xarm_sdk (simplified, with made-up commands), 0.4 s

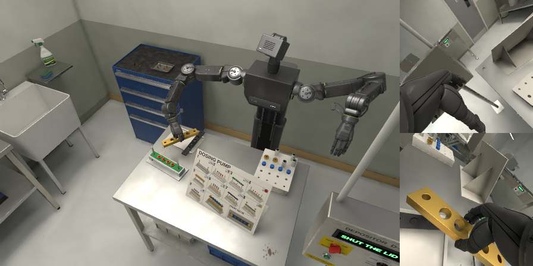R 457 -408 1013, -2 1 -100, 57 82 -1, 34, tips 13 15 105, 21 61 105, 5 62 105, -9 35 47, -18 35 43. L 392 410 1303, 0 0 -100, -100 0 0, 81, tips 13 10 103, 18 -89 104, 3 -90 105, -11 -90 102, -24 -88 86. Base. Camera 1322 306 2197, -58 -38 -72, -50 87 -5
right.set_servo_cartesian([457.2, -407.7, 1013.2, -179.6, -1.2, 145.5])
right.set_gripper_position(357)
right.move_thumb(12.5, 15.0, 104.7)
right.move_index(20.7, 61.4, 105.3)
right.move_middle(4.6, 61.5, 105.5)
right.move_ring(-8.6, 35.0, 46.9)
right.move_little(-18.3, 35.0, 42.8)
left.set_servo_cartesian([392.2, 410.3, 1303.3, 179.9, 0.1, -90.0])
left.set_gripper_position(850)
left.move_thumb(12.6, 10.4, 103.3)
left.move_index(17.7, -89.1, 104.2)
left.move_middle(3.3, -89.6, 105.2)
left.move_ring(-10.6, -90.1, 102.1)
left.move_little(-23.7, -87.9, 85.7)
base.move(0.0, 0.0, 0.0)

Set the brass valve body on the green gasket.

right.set_servo_cartesian([500.1, -389.8, 1041.4, -179.2, -0.8, 129.7])
right.set_gripper_position(198)
right.move_thumb(16.6, 53.1, 89.7)
right.move_index(18.3, 42.0, 99.3)
right.move_middle(4.2, 42.6, 97.9)
right.move_ring(-8.8, 35.1, 46.8)
right.move_little(-18.0, 35.0, 42.7)
left.set_servo_cartesian([391.7, 411.3, 1303.1, 179.9, 0.0, -90.0])
base.move(0.0, -0.1, 0.0)
